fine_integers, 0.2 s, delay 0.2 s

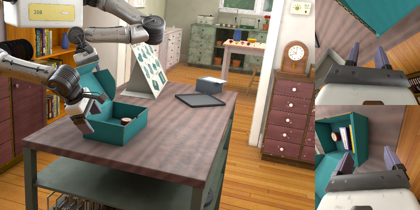R 620 -108 957, 1 56 -83, 60 -67 -44, 80. L 308 79 1024, 41 24 -88, -33 -86 -39, 42. Base. Camera 1555 -657 1371, -71 63 -31, 64 76 8
62000,-10830,95692,-24392,-8122,-2578,7995,30763,7923,102402,-26971,5808,-5117,4176,0,0,0

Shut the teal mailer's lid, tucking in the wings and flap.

62114,-10642,95592,-24432,-8017,-2611,7995,30473,7677,102346,-26955,5704,-5120,4176,4,-10,-2
